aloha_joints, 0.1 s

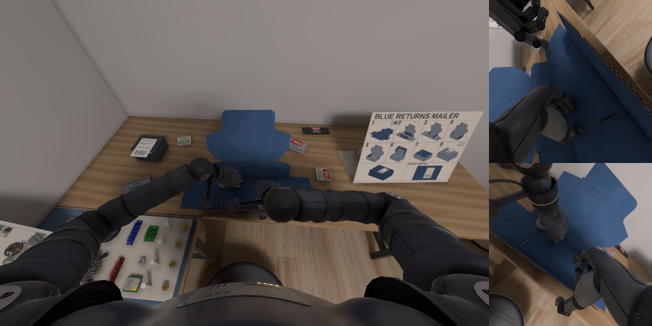R joints 45 30 -77 138 20 -107 82, 352 -56 109, -7 0 -100, 100 7 -7, 56, tips 18 4 121, 17 95 124, 4 55 107, -11 41 93, -20 36 76. L joints 37 33 -60 107 45 -64 -30, 474 62 23, 31 18 -93, -12 98 15, 30, tips 15 -25 124, 21 -69 125, 4 -70 125, -12 -70 122, -28 -72 109. Torso joints 724. Base. Head -1 52. Camera 123 -1 629, 61 -1 -79, -1 -100 0
[0.639, 0.577, -1.053, 1.875, 0.778, -1.113, -0.525, 0.31, 0.015, -0.025, 0.124, 0.021, -0.069, 0.125, 0.004, -0.070, 0.125, -0.012, -0.070, 0.122, -0.028, -0.072, 0.109, 0.790, 0.528, -1.342, 2.403, 0.350, -1.874, 1.429, 0.59, 0.018, 0.004, 0.121, 0.017, 0.095, 0.124, 0.004, 0.055, 0.107, -0.011, 0.041, 0.093, -0.020, 0.036, 0.076, 0.724, 0.000, 0.000, 0.000, -0.010, 0.911]

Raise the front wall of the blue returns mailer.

[0.635, 0.569, -1.069, 1.850, 0.772, -1.118, -0.532, 0.40, 0.015, -0.024, 0.124, 0.024, -0.085, 0.127, 0.004, -0.069, 0.125, -0.012, -0.069, 0.122, -0.028, -0.072, 0.109, 0.791, 0.528, -1.338, 2.399, 0.355, -1.871, 1.426, 1.00, 0.017, -0.011, 0.123, 0.021, 0.102, 0.125, 0.004, 0.100, 0.125, -0.012, 0.100, 0.123, -0.029, 0.102, 0.104, 0.724, 0.000, 0.000, 0.000, -0.009, 0.911]
